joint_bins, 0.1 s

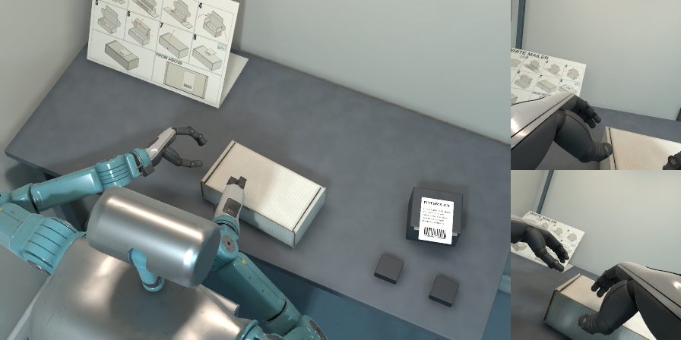R joints 39 5 -64 124 -22 -86 71, 454 79 906, 40 40 -82, 90 -5 42, 46, tips 15 17 124, 21 78 125, 4 77 126. L joints 17 57 -22 132 14 -37 103, 519 193 929, 43 -74 -52, -90 -38 -21, 40, tips 15 -19 125, 21 -74 125, 4 -74 126. Torso joints 232. Base. Camera -263 -436 2454, 45 27 -85, 50 -87 -1

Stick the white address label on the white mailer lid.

130 131 130 134 130 125 124 118 129 129 128 128 127 128 128 127 128 136 130 122 126 133 131 122 102 128 126 128 128 129 128 128 130 128 128 128 128 128
